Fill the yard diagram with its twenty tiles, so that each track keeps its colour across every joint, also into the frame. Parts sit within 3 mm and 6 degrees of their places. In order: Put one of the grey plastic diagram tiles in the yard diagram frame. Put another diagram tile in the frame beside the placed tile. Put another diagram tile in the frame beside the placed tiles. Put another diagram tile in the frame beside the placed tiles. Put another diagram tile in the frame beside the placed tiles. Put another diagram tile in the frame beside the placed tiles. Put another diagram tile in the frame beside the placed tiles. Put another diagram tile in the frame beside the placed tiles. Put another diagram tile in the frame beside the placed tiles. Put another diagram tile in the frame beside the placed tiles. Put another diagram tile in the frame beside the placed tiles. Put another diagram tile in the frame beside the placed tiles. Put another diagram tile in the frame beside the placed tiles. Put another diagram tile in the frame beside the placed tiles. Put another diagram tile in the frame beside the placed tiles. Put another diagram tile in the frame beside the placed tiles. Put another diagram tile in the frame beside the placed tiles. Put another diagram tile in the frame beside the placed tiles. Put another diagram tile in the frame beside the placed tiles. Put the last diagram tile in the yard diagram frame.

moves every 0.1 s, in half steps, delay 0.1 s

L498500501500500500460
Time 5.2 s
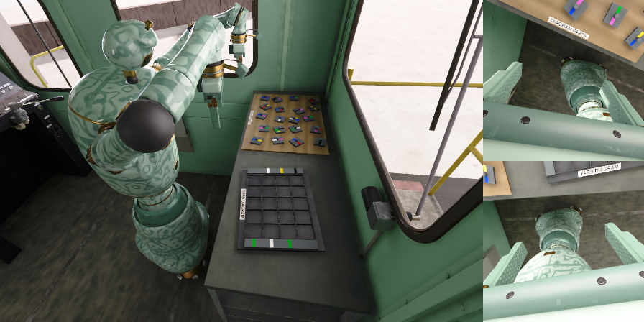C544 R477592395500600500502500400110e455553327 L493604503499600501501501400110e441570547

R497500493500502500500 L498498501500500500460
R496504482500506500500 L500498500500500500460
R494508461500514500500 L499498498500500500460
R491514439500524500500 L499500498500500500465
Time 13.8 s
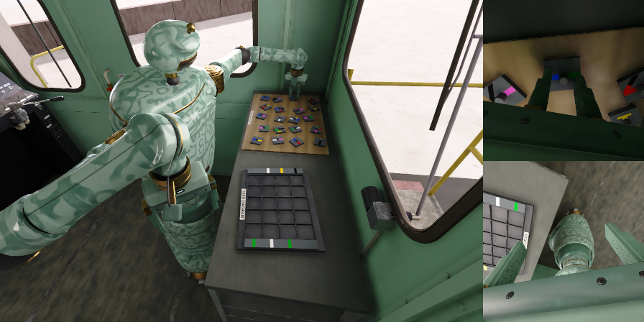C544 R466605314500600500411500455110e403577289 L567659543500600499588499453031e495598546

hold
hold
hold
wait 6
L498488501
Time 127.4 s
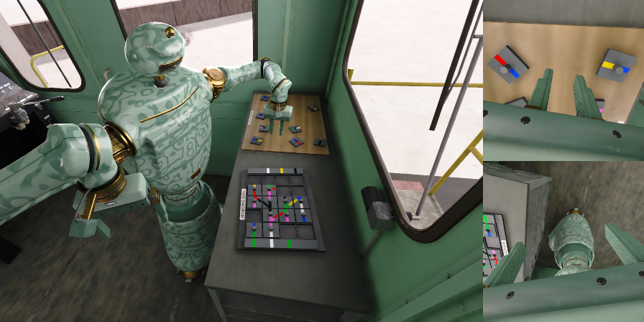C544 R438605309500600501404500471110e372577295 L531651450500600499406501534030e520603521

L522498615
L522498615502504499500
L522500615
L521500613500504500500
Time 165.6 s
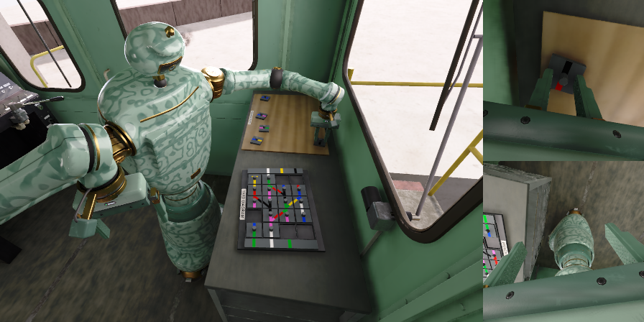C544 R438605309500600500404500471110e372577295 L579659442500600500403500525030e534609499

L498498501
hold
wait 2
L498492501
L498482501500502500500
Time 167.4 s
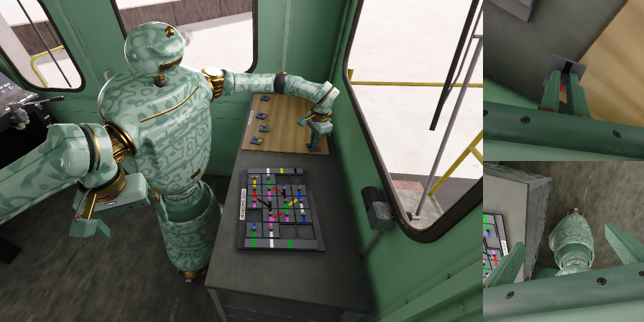C544 R438605309500600500404500471110e372577295 L565648420500600500478500597011e539610485

L464498448500570500500e504522455
L464500448500572500500
L467500449499570498500
L467500449499570498500
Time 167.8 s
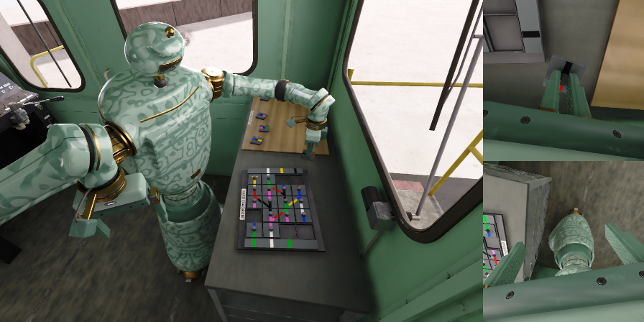C544 R438605309500600500404500471110e372577295 L557648409500600500530500595011e540614475

L464500448500570500500e500506454
L464500448500570500500e499502452
L467502449497570499500e498502455
L468510451498570501500e496510456
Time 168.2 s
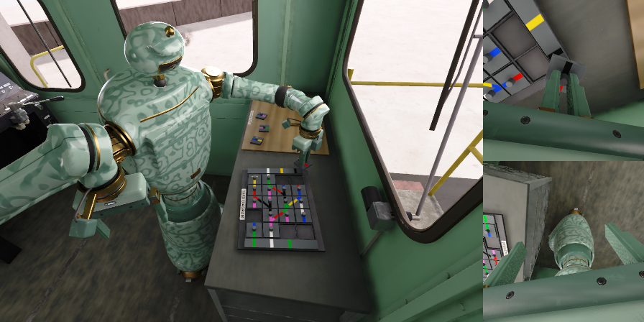C544 R438605309500600500404500471110e372577295 L549648396500600500578500563011e540615465

L473518457500570500500e494512461
L477524467499568498500e491522469
L485520480499552498500
L495516493500532500500
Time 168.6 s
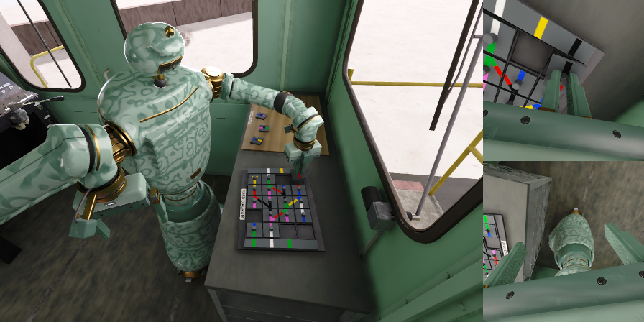C544 R438605309500600500404500471110e372577295 L544653388500600500599500517011e538618457

L500508500500516500500
hold
hold
hold
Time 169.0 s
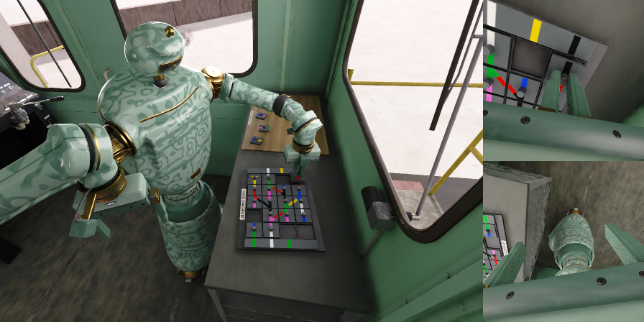C544 R438605309500600500404500471110e372577295 L544654388500600500600500507011e537621456

L500508500500498500500
L499514498
L499518498
L500516500
L501514502
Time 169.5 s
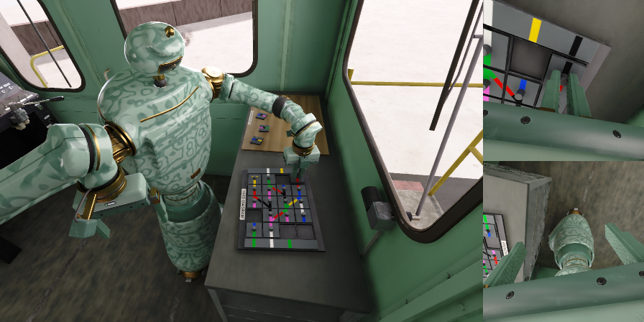C544 R438605309500600500404500471110e372577295 L544657387500600500600500507011e537623455

L501510502
hold
L498504501
hold
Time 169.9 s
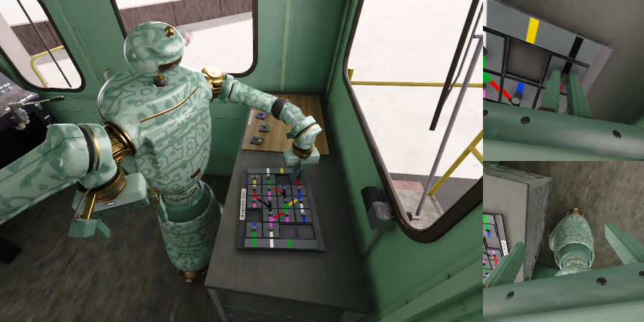C544 R438605309500600500404500471110e372577295 L544659387500600500600500508011e536625456

hold
L500500500
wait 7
L500500500500500500519
hold
hold
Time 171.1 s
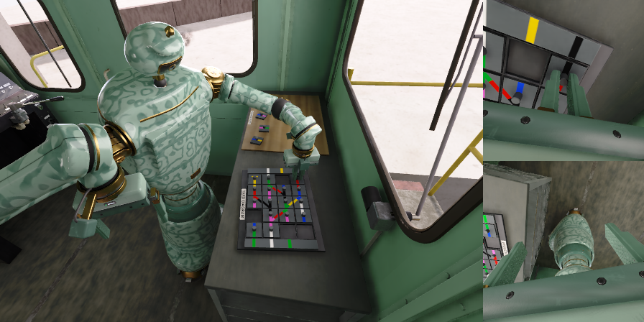C544 R438605309500600500404500471110e372577295 L544659387500600500600500507025e536625455

L498498501
L498496501
L499488503
L500478509500498500500
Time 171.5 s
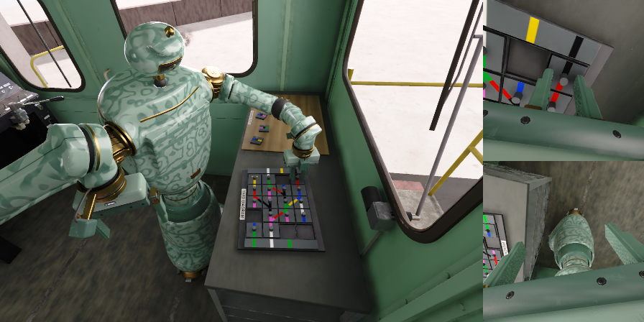C544 R438605309500600500404500471110e372577295 L544658387500600500600500507030e536624455

L498466531500488500500
L501462556500476500500
L501472582498454501500
L500486598498436501500
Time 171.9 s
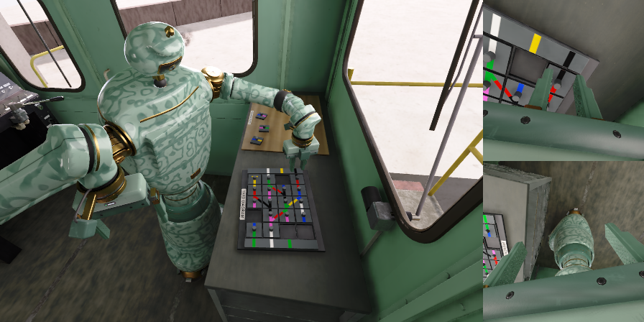C544 R438605309500600501404500471110e372577295 L544653393501600500599499516030e539619462

L499496607501428502500
L500498609501428502500
L502498608501428502500
L500500609501428502500
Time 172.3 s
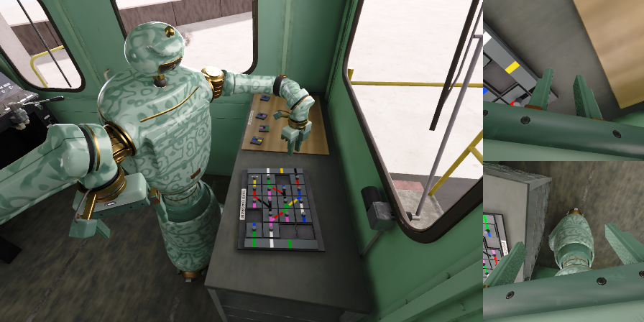C544 R438605309500600501404500471110e372577295 L544651418501600499575500566030e538613485

L499500607501426502500
L500500609501426502500
L502500608501428502500
L502500608501428502500
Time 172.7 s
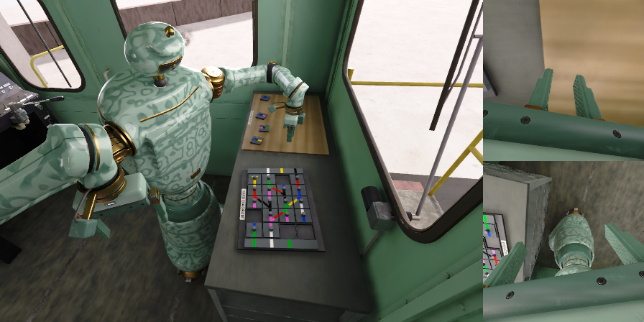C544 R438605309500600501404500471110e372577295 L544651440500600499531500595030e530607508

L501500607500428500500
L501500607500428500500
L499500607501428502500
L501500607501428502500
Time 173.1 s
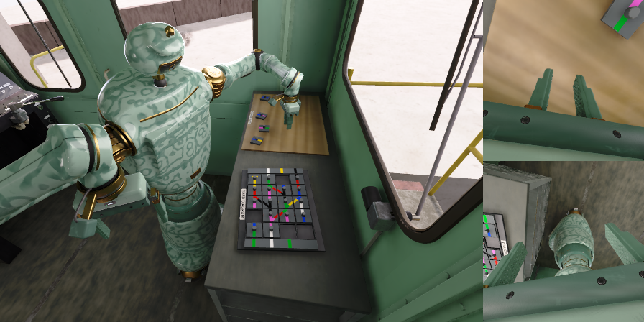C544 R438605309500600501404500471110e372577295 L545651463501600499478501597030e515598526

L501500607502430499500
L501498607502430499500
L501498598500428500500
L499500583501434502500
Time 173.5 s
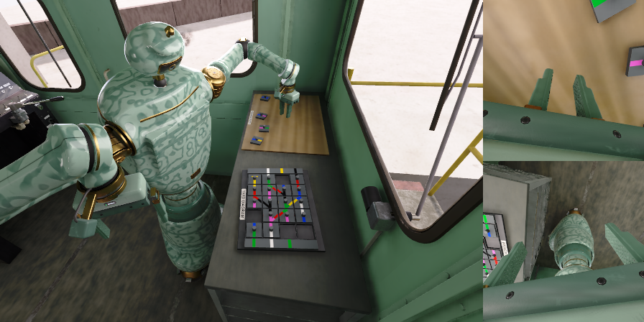C544 R438605309500600501404500471110e372577295 L545651486501600500431501573030e497588537

L501504556501452502500
L501504532500470500500e483496505
L500502515502486499500
hold
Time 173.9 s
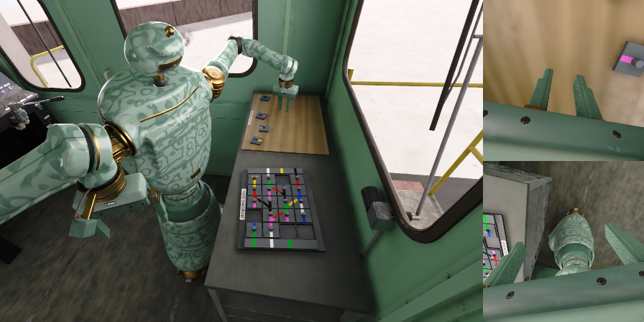C544 R438605309500600500404500471110e372577295 L545651496500600500412500547030e489583540

L497500499500500500500
L499500498
hold
B500499500
B500492503
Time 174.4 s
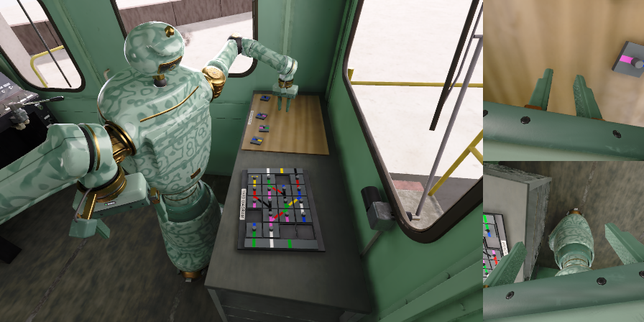C544 R438605309500600500404500471110e372577295 L545652496500600500411500546030e489583540

B501479507
B502465511
B503455514
B503449517
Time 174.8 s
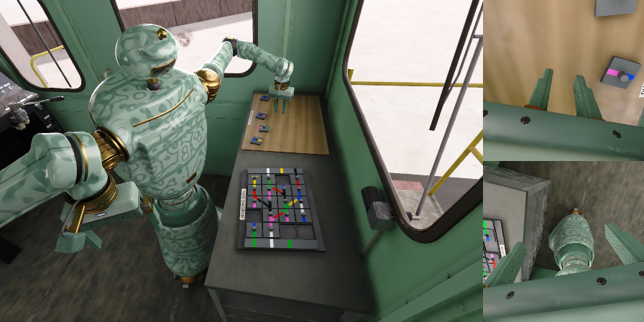C544 R435605301500600500405500469110e370577288 L538652491500600500410500544030e483583535

B504447518
B503450517
B503457514
B502467511
